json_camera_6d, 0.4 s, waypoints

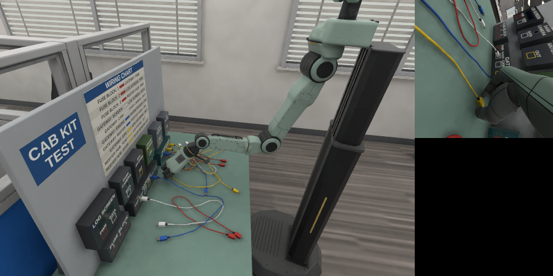R -201 193 1184, -49 50 71, -59 41 -70, 16, tips 19 31 149, 20 80 150, 8 53 90, -13 48 79. Base. Camera 816, 4 -85 -53
{"arm": {"position": [-0.201, 0.193, 1.184], "rotation": [0.638, 0.764, -0.096, -0.591, 0.406, -0.697], "gripper": 0.016, "thumb": [0.019, 0.031, 0.149], "index": [0.020, 0.080, 0.150], "middle": [0.008, 0.053, 0.090], "ring": [-0.013, 0.048, 0.079]}, "base": [0.000, 0.000, 0.000]}

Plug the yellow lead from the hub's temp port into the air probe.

{"arm": {"position": [-0.201, 0.195, 1.185], "rotation": [0.641, 0.761, -0.097, -0.590, 0.408, -0.697], "gripper": 0.004, "thumb": [0.020, 0.041, 0.149], "index": [0.021, 0.074, 0.150], "middle": [0.008, 0.053, 0.089], "ring": [-0.013, 0.048, 0.079]}, "base": [0.000, 0.000, 0.000]}
